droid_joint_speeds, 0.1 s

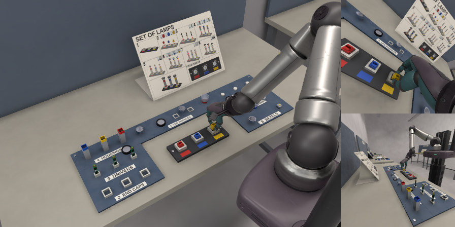R joints 60 59 42 126 -156 35 119, 457 -107 41, 2 1 -100, 99 -17 2, 7, tips 15 31 124, 15 62 125, 7 45 63, -11 42 56, -22 42 51. Torso joints 806. Camera -89 574 962, 55 -46 -70, -67 -75 -3

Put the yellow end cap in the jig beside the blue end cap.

[-0.01, 0.04, -0.01, -0.02, -0.02, 0.01, 0.00, 1.00, 0.000, 0.000, 0.000, 0.000, 0.000, 0.000, 0.000, 0.000, 0.000, 0.000, 0.000, 0.000, 0.000, 0.000, 0.000, 0.000]
